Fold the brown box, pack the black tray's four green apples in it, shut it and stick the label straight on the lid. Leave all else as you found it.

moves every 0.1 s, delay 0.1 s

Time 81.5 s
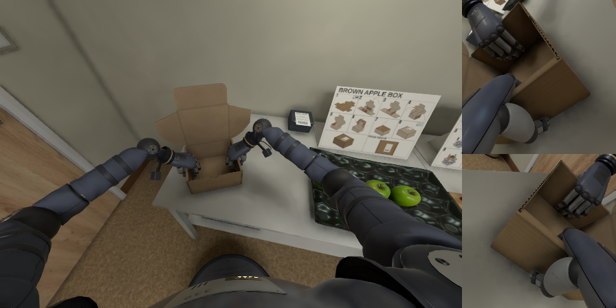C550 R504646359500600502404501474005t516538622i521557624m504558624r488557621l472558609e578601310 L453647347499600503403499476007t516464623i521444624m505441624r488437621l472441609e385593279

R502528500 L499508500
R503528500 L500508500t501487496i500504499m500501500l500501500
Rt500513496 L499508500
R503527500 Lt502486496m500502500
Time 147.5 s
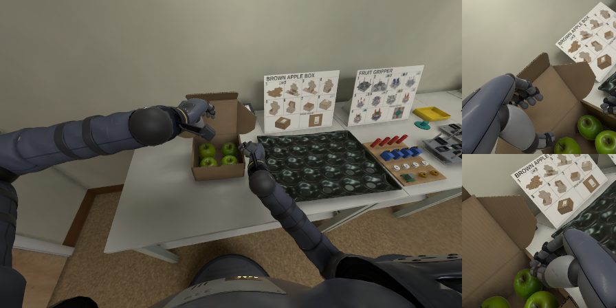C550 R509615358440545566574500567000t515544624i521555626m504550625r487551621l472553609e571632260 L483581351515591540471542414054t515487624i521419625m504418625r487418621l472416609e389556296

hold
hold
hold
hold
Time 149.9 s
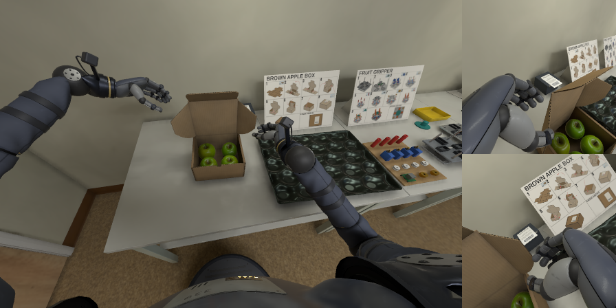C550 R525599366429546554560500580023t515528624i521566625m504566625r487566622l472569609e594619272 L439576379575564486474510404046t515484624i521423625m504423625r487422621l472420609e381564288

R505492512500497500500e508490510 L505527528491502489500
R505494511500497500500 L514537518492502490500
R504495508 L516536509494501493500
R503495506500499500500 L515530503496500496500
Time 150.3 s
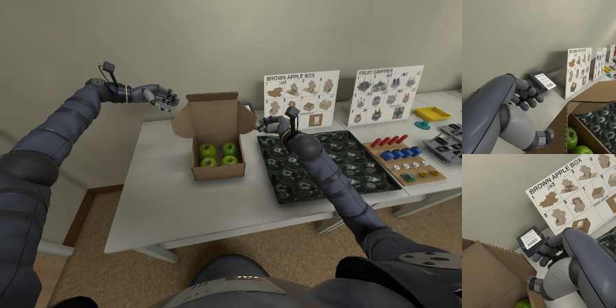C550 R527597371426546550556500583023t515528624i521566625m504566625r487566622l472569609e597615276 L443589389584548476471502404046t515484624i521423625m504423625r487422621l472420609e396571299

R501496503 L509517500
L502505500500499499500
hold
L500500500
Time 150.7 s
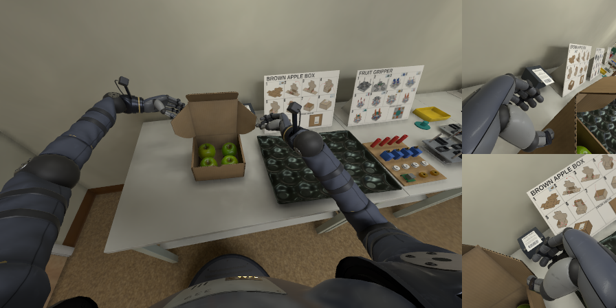C550 R528596373426546549556500583023t515528624i521566625m504566625r487566622l472569609e597615277 L446595389586545475472501404046t515484624i521423625m504423625r487422621l472420609e398574299

R499500501t500503500i500498500m500497500r500496500l500496500
R493500506t500505500i500496500m500495500r500495500l500495500 L502500498
R486500512 L504500496500501501500
R482500515501499500500t500501500i499500500m499500500 L504500496
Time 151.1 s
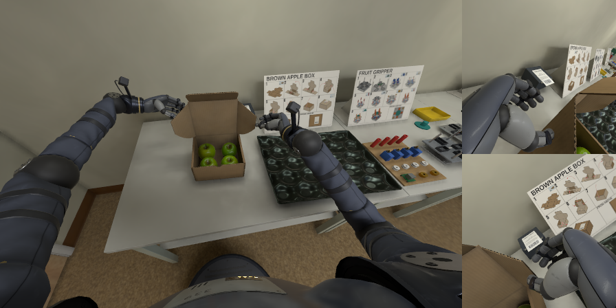C550 R526596375426546549556500583017t515531624i521563625m504562625r487562622l472565609e594615280 L447595389586545475471501404046t515484624i521423625m504423625r487422621l472420609e397574299

R482501514t500506498i499497499m500499499 L504500496e494498496
R484501502500501500500t500501500i500499500m500499500 L508500491
R487501488500503500500t500508498i500495499m500497499 L511500486
R487502482500505500500t501513496i500493498m500496499 L511501486
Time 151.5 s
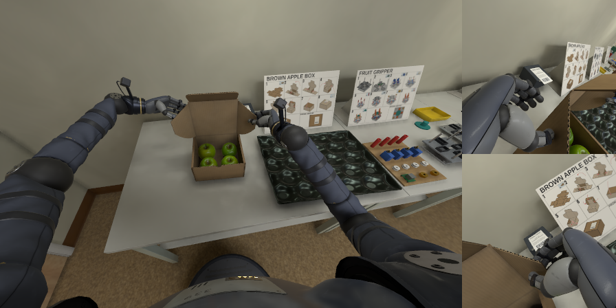C550 R518596378426545550556500583011t515535623i521561625m504561625r487561622l472564609e587618282 L450595385585546474471501404046t515484624i521423625m504423625r487422621l472420609e393575295

R485502484500507500500t502516494i500492497m500495498r500496500l501495500 L510500490
R484501487500509500500t501511496i500493498m500496499r500495500e476512498 L511501493499500500500
R483502488500509500500t499489503i500502501m500503501r500501500l501500500 L512502493
R483501490500507500500t499487504m500504502l500503500 L511501493501500500500
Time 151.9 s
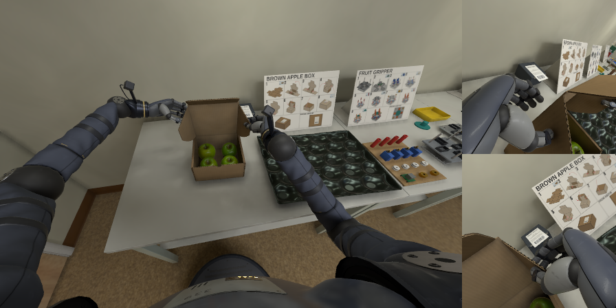C550 R512597371433546558565500576001t516542621i521559624m504558624r487558622l473559609e577623281 L454596381585546474471500404046t514483624i521423625m504423625r487422621l472420609e390576293

R484501491500505500500t498486504 L510500494502500500500
R487502493500503500500t499493502i500500501m500501501 L509501495503500500500t501501501
R490505493500502500500t500501500 L508502494505500501500t502501501
R495507491500502500500 L506503490507500501500
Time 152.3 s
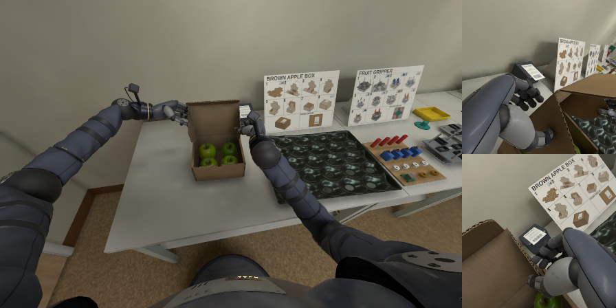C550 R507598368437545563571500571018t514529626i521563626m504561626r487561622l473563609e569626280 L458596379585547476471503404046t514484624i521423625m504423625r487422621l472420609e389578291

R498509489500502500500t500504499 L504503488509499501500
R499512488500502500500t500504499i500497499 L503505486511499501500t502500500
R500514488500502500500i500496499e504505486 L502506484513500501500
R501516487t501503499e507504485 L502509483514500501500e488510481
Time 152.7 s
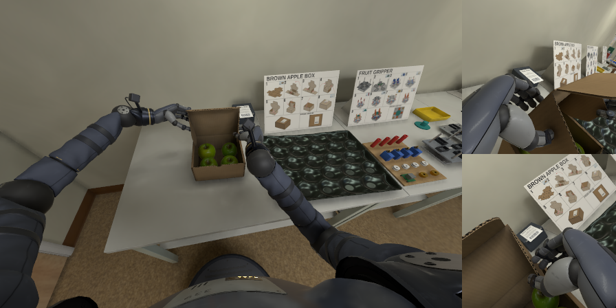C550 R506602363440545566574500568015t515532625i521563627m504561626r487562622l473563609e569628274 L460598374584552483471517406046t515484625i521423625m504423625r487422621l472420609e384582284

R501518487i500495498e508504482 L503510483515500502500e490512480
R502519488i499494498e509504482 L502512482515500502500e493516480
R502519489t500501500m500496500r500496500l500496500e509503483 L502513483515500501500
R505517495t501500500i500498500m500494500r500494500l500495500 L501512487513500501500i500501500
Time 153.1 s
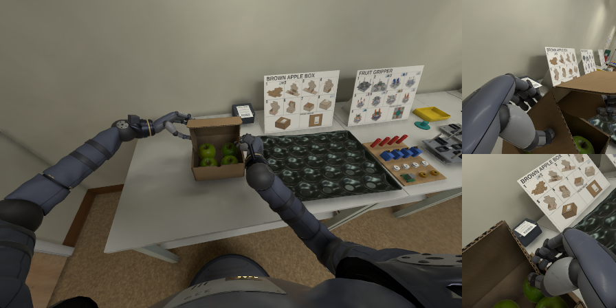C550 R507610358440545566574499567013t515533624i521562626m504561626r487561622l472563609e573630266 L460603367582556496470538412047t515484625i521422626m504423625r487422621l472420609e380588275

R508515501l500495500 L499510490510500501500
R507510503m500494500r500494500l500494500 L499506494m501500500
Rt500501500i500499500m500499500 L499503498501500500500i500502500
Rt500508498i499495499m500498499
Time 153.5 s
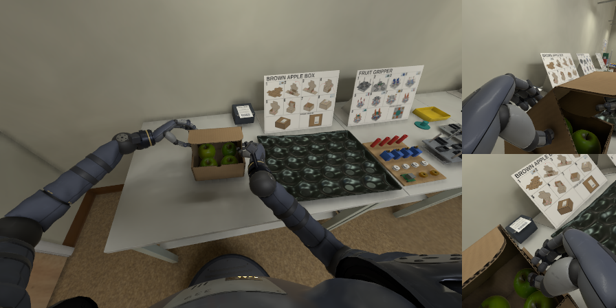C550 R509615358440545566574500568010t516532624i521560626m504555626r487554622l472556609e576630263 L460606364582558503470548418047t515484625i521422626m504422625r487422621l472420609e380592271

Rt501516495i499492497m500497497 Lm500501500
Rt502520493i499489496m501494497 Lt501500499i499503499
Rm501493497
Rt501514495i500489496m501491496r500499500
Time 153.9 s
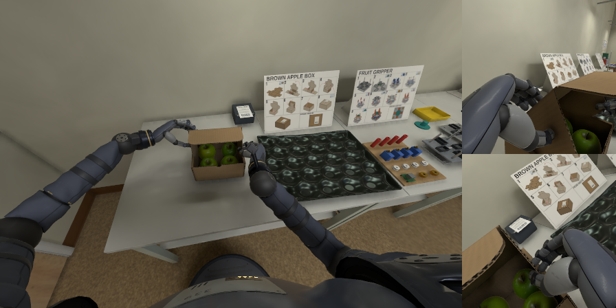C550 R510615358440545566574499567005t516538623i521559625m504556626r487553622l472554609e575630263 L460606364582557503470548418047t515484624i521422625m504422625r487422621l472420609e380592271

Lt501499500
L500499500t501503500i500498500m499497500r500496500l500496500
L493492502
L486482503500500501500i500497501m500496500
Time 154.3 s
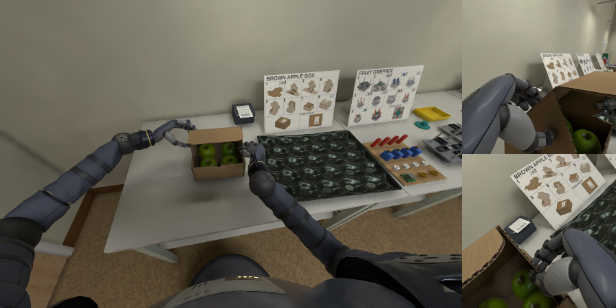C550 R510615358441545567575499567005t516538623i521559625m504556626r487552622l472554609e575630263 L459606364582558503469548418050t515486624i521422625m504421625r487421621l472418609e380591271

L489473499502497505500m500498500
L498469492503494511500t499501501i500498500
L504468489504493514500
L508470488504492514500e482448499
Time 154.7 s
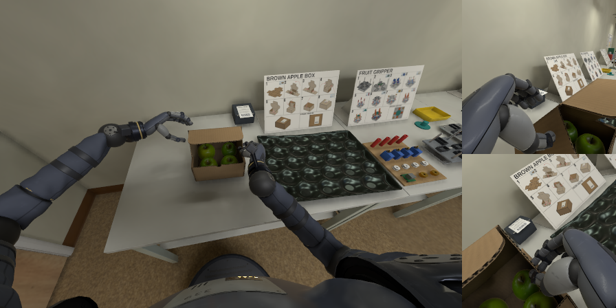C550 R510615358441545567575499567004t516538623i521559625m504556626r487552622l472554609e575630263 L456594362574566510469547417055t516488624i521419626m504419625r487419621l473416609e372577269

L509472488504492514500e487446501
L509472487504493514500t500499500e491455499
Rt499511497 L512476487503493514500e498472503
Rt499506498i499492497m500492496 L516480489503492514500e505486511
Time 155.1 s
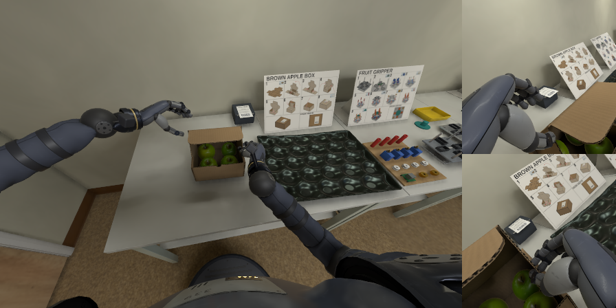C550 R510615358441545567575499567004t516538623i521559625m504556626r487552622l472554609e575630263 L459583357556580522468545417055t515488625i521418625m504418625r487418621l473416609e368558270

Rt499508498i499491497m500491496 L522486493504492514500e510493520
Rt500511497i499490497 L529492495505492515500e517496530
Rt500513496i500489496m501491496 L535497495505492515500e525497538
L538500496504492514500
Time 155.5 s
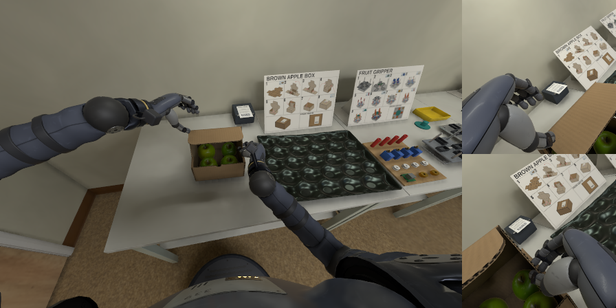C550 R510615358441545567574499567005t516537623i520559625m503556625r487552622l472554609e575630263 L470578354534588533469543416055t515488625i521418625m504418625r487418621l473416609e376556282

L535504496503493513500
L528504497503494511500
L516502498502496506500
L505500499
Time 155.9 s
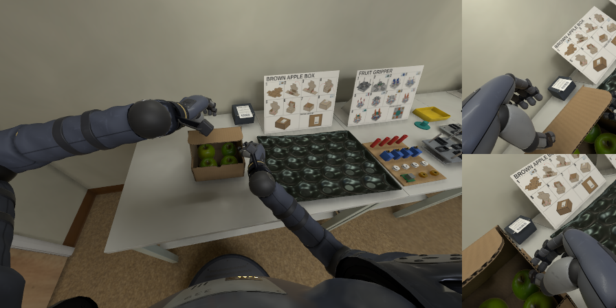C550 R509615358441545567574499567005t516537623i521558625m504556626r487552622l472554609e575630263 L483579353515591539470542415055t515488625i521418625m504418625r487418621l473416609e389555296

L500500500
hold
L500501500
L499509499
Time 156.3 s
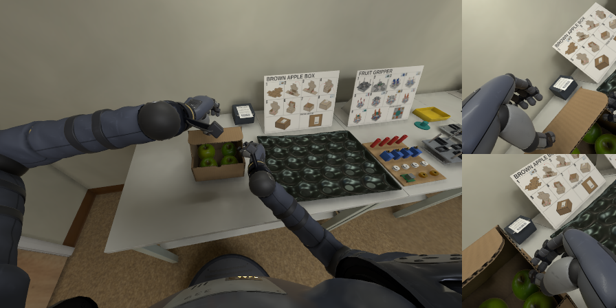C550 R510615358441545567575499567005t516537623i521558625m504556626r487552622l472554609e575630263 L483579353514591540470542414055t515488625i521418625m504418625r487418621l473416609e389555297

L499520498
L499528501e499514498
L498530504e498514497
L498527510
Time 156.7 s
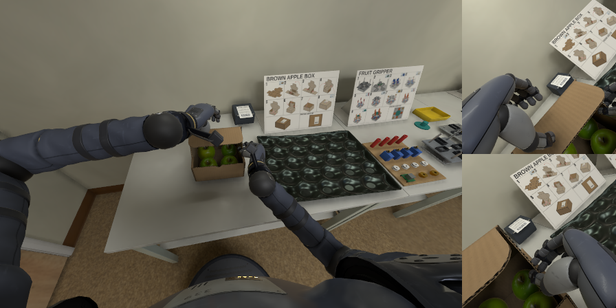C550 R510615358441545567574499567005t516537623i521558625m504556626r487552622l472554609e575630264 L483588353514591540470542414054t515488625i521418625m504418625r487418621l473416609e389561296

L498524514
L498516511t499501500
hold
Lt499501499
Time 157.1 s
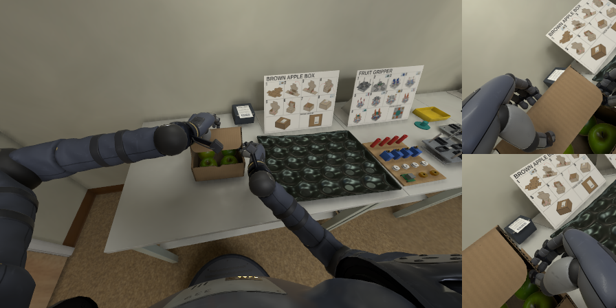C550 R509615358441545567574499567005t516537623i521558625m504556626r487552622l472554609e575630263 L482596357514591539470542414054t516487625i521418625m504418625r487418621l473416609e389564295

hold
Rt499511497i499491497m500492496
Rt499505499i500496499m500497499
Rt500499500i500501500m500501500 Lt498500500
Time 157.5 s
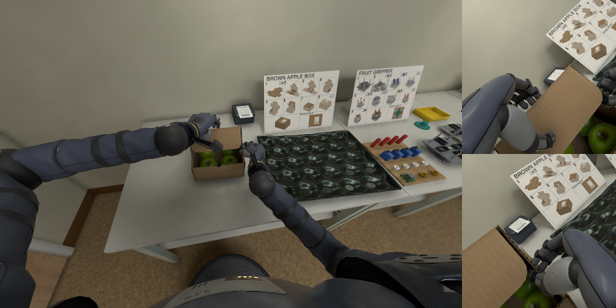C550 R509615358441545567574499567005t516537623i521559625m504556626r487552622l472554609e575630263 L482596357514591540470542414055t516488624i521418625m504418625r487418621l473416609e389565295

Rt501498500i500502500m501502500r500502500l500502500
Rt501497500i500503500m500503500r500504500l500504500 Lt498500501
Rt500496500i500503500m500504500r500505500l500505500 Li500501500
Rt499495500i500504500m500507500r500511500l500510500
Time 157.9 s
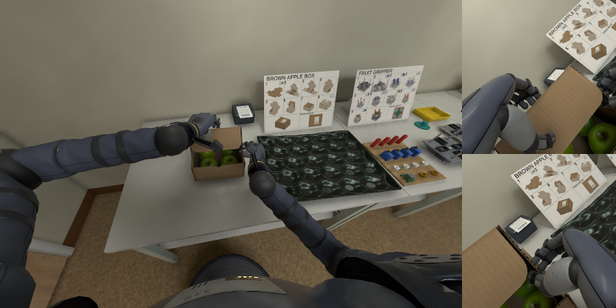C550 R509615358440545566574500567011t516534624i521562626m504558626r487554622l472557609e575630264 L482596357514591540470542414055t516488624i521418625m504418625r487418621l473416609e389565296

Rr500509499l500509500 Li501501500
Ri500501500r500508500l500508500
Rt499498501
Lt497499500
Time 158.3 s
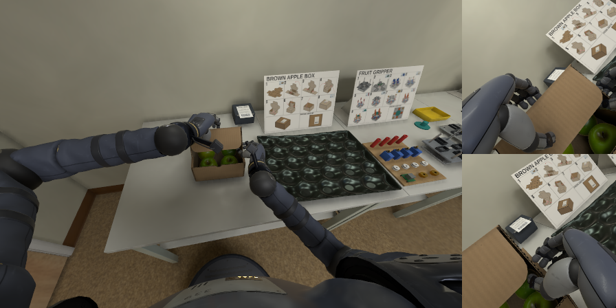C550 R509615358440545566574500568020t516530624i521565626m504564626r487564622l472567609e576630264 L482596357514591540470542414055t516488625i521418625m504418625r487418621l473416609e389565296

R506498493
R513495484t500498500i500502500m500502500r500502500l500501500
R525492481t500493500i500507500m500507500r500507500l500507500e526495485 Li500502501
R535488484t500493500e537489486 L500501501501500501500
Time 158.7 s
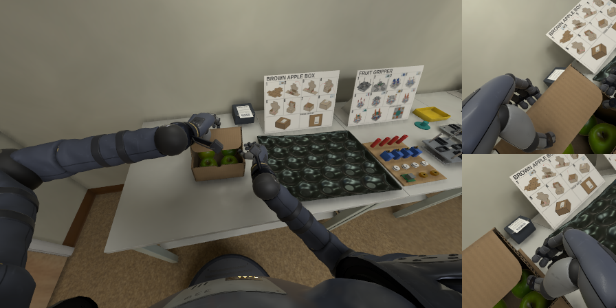C550 R513613353440545566574500568024t515527625i521565626m504566626r487566622l472568609e582629259 L482596357514591540470542414055t515488625i522418625m504418625r487418621l473416609e389565295

R539488495501499497500e541483493 L500501501t498499499i499502500
R537489507502497492500
R525493518502495488500 L500510500
R511497526503494485500 L500520499
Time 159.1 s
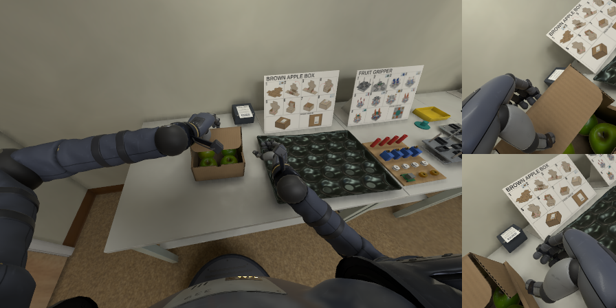C550 R530608353442549565571492570035t515522625i521571626m504571626r487572622l472574609e598620260 L482596357513590540470543415056t515489624i521419626m504418625r487418621l473416609e389565296

R504500530504494483500 L500527497
R502501530504494483500e509486525 L500529495t498497500e500515496
R502501529504493483500 L501526494e500513496
R503500529504493483500 L501522494t499497500e500513496
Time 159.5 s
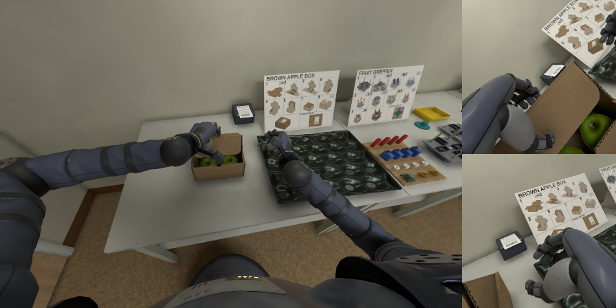C550 R532609366449559563559471575035t515521625i521572626m504572626r487572622l472574609e602614271 L483607355514591540470542415056t515489624i521418625m504418625r487418621l473416609e390572294

R503501529504494484500 L501520493e500512496
R502501529504494484500 L500519492t499499500i501499500m500497500r500496500l500497500e500511496
R502501528504493483500 L501516490t499500500i501497500m500496500l501498500
R503501528504493483500 L502513486r500496500
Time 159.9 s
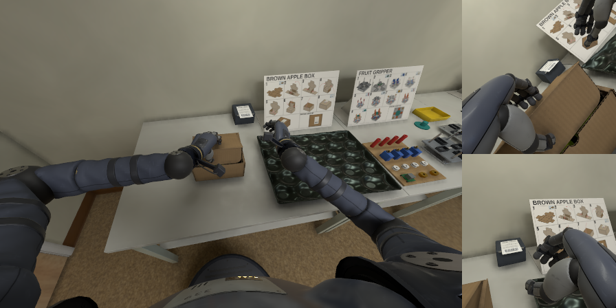C550 R534609378459567562542453578035t515521625i521572626m504572626r487572622l472574609e604608280 L483615351514590541470543415059t515491624i521416625m504417625r487417621l472414609e390577292

R503501529504494483500 L503511484499500500500t500501500i501499500l500498500
R502500528504494483500 L503512484
R501500527504493484500 L502515488
R502501527504493484500 L501518493
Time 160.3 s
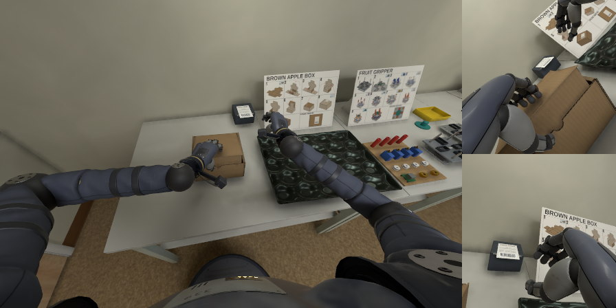C550 R535610391472573562519441578035t515521625i521572626m504572626r487572622l472574609e603603288 L484620345514591540470542414063t514491624i522413625m504413625r487414621l473412609e390582290

R503501528504494483500e498485519 L501520496i500502501m501502500e502509497
R502501528504494483500e496484519 L501519497t501501500e502508498
R502501524504494486500 L500513499i499501500e501505498
R501501520503495489500 L500504500m500503499
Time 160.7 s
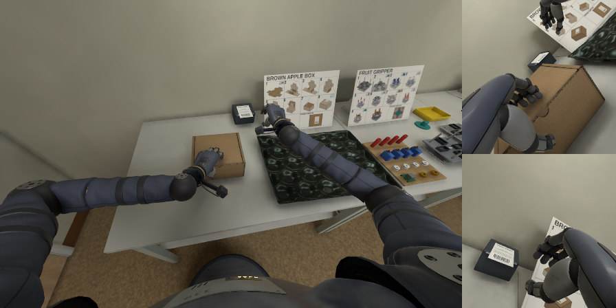C550 R537611403484575565496434575035t515521625i521572626m504572626r487572622l472574609e601597296 L484628343514591540470542414063t515491624i522414626m504413625r487414621l473412609e391585289

R494506517502497493500 L500491500
R485512516 L500477501t500497500i500502500m500504500r500503500l500503500
R476518519 L495473506499505502500t500488500i500510500m500509500r500511500l500511500
R471522523 L490477511497511504500t500487500i500512500m500512501r500512500l500512500
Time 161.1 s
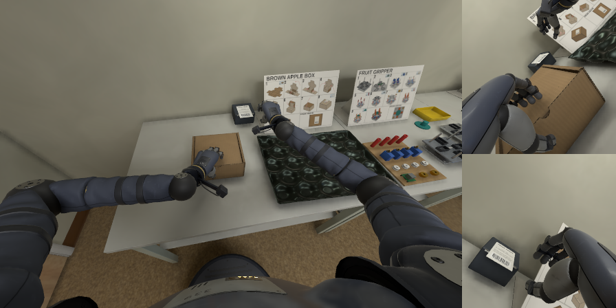C550 R532615412488574566487433573035t515521625i521572626m504572626r487572622l472574609e592599302 L484622344514591540469542415060t515491624i521416625m504416625r487415621l473414609e389580290

R472522522 L487485515495514505500t500488500i500512500m500512500r500512500l500511500
R478517518 L487493516495516505500t501500500i500501500m499500500r500505500l500504500e487465499
R487510510 L487498516495517505500t500494499i500504499m500501499r500505500l500504500e489465499
R496503503 L487498517496516505500t500498500i500503500m500503500e495465502
